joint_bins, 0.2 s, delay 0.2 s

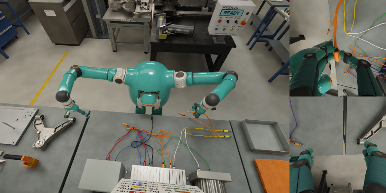R joints 8 102 18 101 -76 103 -74, 345 -501 1077, -1 -1 -100, 1 -100 1, 126, tips 0 -75 146, 12 74 147, -12 74 147. L joints 105 105 -72 123 -50 103 40, 274 330 1119, -23 -11 -97, 97 -10 -22, 9, tips 0 11 145, 12 -15 146, -12 -15 147. Torso joints 473. Base. Camera 799 26 1972, -59 -5 -80, -8 100 0

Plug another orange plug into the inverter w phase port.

128 128 128 128 128 128 128 255 128 128 128 128 128 128 128 128 128 128 128 128 127 128 129 128 0 128 134 131 128 124 130 128 124 130 128 128 128 128
